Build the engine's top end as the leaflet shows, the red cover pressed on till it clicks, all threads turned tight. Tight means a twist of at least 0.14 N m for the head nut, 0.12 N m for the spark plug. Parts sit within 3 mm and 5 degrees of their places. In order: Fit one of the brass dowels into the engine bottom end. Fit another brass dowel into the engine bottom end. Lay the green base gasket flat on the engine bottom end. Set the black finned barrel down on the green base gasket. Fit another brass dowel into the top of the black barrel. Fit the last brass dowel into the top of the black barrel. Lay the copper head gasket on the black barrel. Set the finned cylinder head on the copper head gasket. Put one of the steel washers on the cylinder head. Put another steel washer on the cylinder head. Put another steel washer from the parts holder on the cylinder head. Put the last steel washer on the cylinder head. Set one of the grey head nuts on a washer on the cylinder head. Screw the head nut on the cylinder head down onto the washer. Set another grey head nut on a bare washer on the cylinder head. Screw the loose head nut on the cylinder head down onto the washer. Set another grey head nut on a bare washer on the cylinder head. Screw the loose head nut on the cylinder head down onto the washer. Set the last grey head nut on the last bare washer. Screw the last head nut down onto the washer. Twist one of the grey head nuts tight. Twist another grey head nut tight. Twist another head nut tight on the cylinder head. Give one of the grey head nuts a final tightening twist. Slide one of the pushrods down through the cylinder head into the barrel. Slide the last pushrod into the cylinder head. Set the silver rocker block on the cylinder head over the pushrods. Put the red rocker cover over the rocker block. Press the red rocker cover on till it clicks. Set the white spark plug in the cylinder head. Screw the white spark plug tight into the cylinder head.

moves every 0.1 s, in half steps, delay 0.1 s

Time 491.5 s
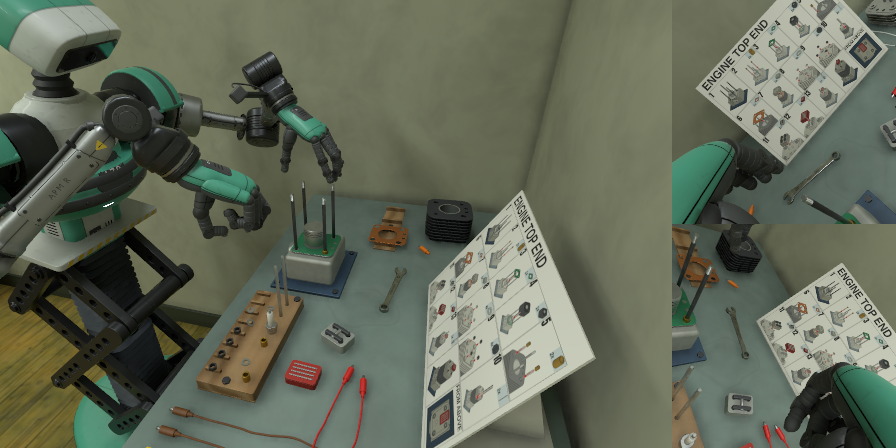C530 R462578375499600498594501535011t518528607i517565608m506543575r490540566l478539560e380577329 L486578442501600500412500548096t515512623i521395624m504394625r487393622l472396602e445577522

B540552464
B540551464
B538549466
B534545469
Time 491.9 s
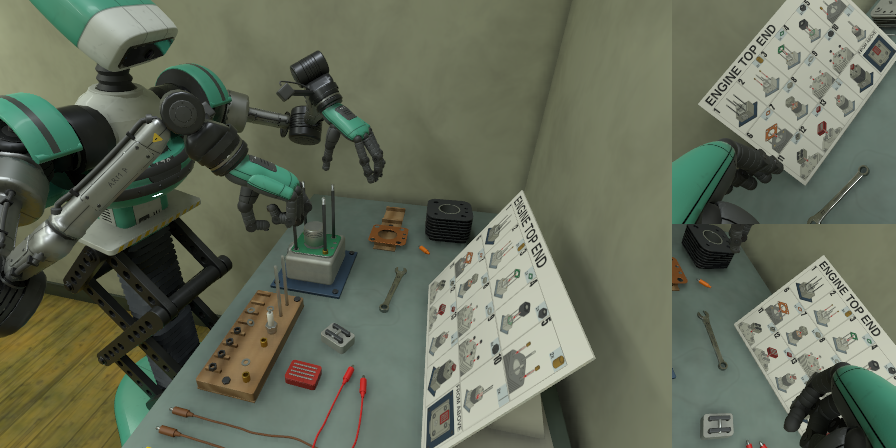C530 R477578379499600499597501525011t518528607i517565608m506543575r490540566l478539560e390577342 L508578442501600500418500557096t515512623i521395624m504394625r487393622l472396602e475577526

B530540473
B524532478
B517523483
B510513490
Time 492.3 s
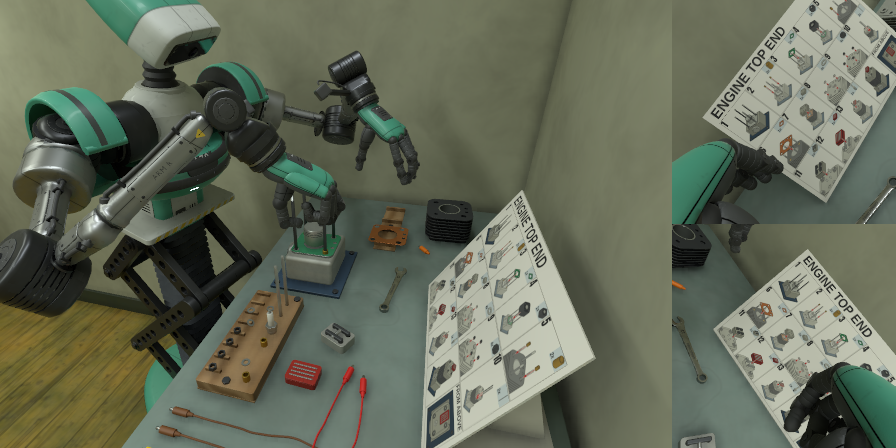C530 R489579380498600499599502517011t518528607i517565608m506543575r490540566l478539560e400577352 L525578442500600500423500564096t515512623i521395624m504394625r487393622l472396602e502577528

hold
hold
hold
hold
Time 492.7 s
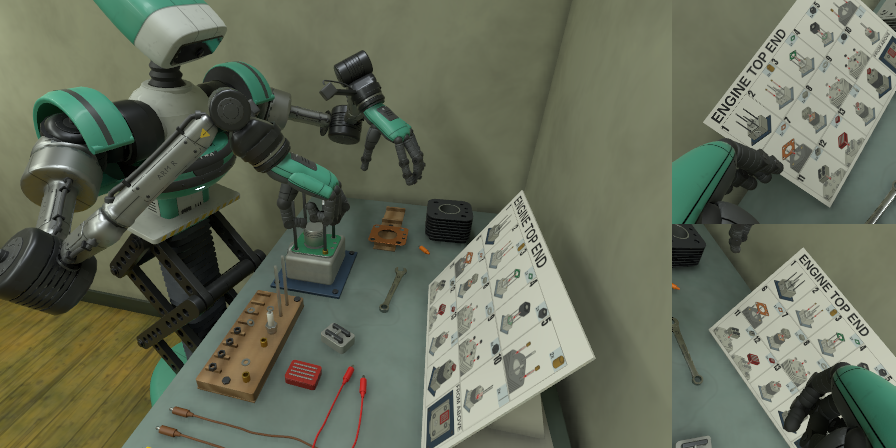C530 R489578380499600499599501516011t518528607i517565608m506543575r490540566l478539560e401577352 L525578441501600500423500564096t515512623i521395624m504394625r487393622l472396602e504577527

hold
hold
hold
hold
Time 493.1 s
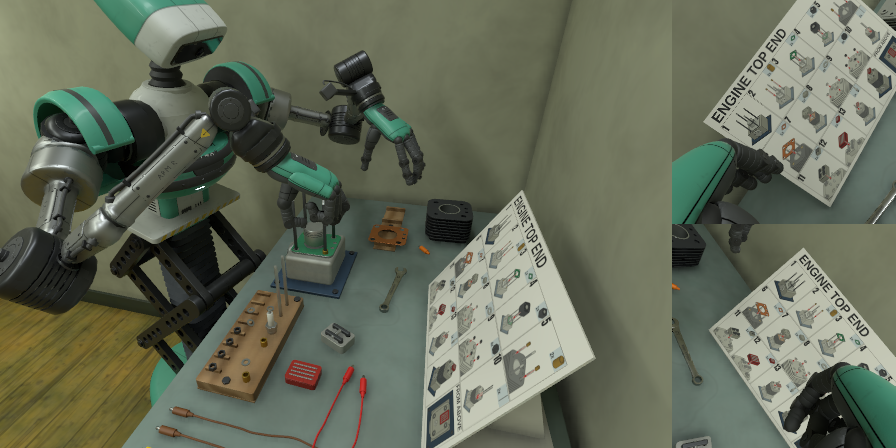C530 R489578380499600499599501516011t518528607i517565608m506543575r490540566l478539560e401577352 L525578441501600500423500564096t515512623i521395624m504394625r487393622l472396602e504577527

hold
hold
hold
hold
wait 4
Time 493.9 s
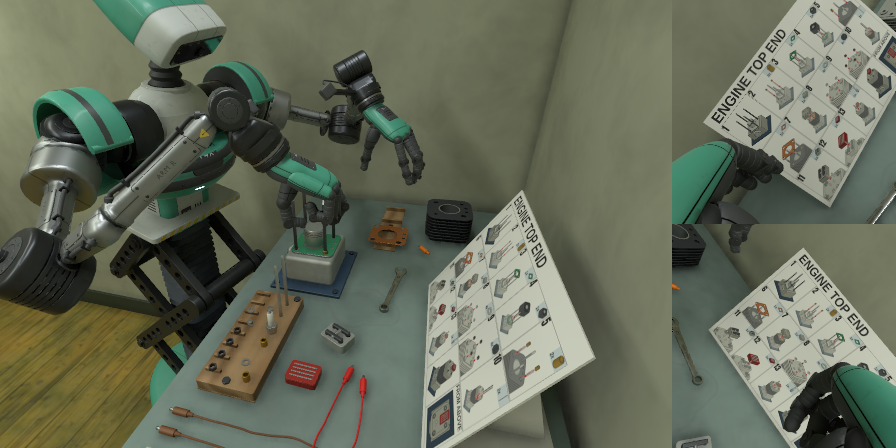C530 R489578380499600499599501516011t518528607i517565608m506543575r490540566l478539560e401577352 L525578441501600500423500564096t515512623i521395624m504394625r487393622l472396602e504577527

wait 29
Le497512492
Le493532475
Le490546461
Le487550455
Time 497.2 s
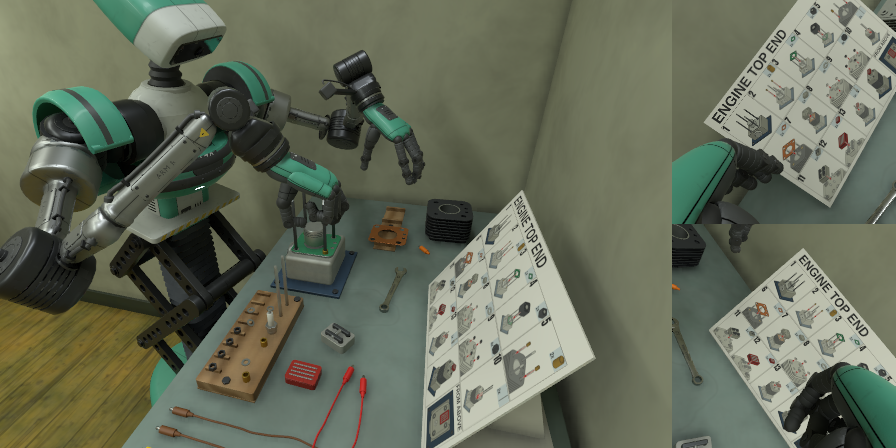C530 R489578380499600499599501516011t518528607i517565608m506543575r490540566l478539560e401577352 L525578441501600500423500564096t515512623i521395624m504394625r487393622l472396602e503580525

L500498500e485546453
Le489530469
hold
hold
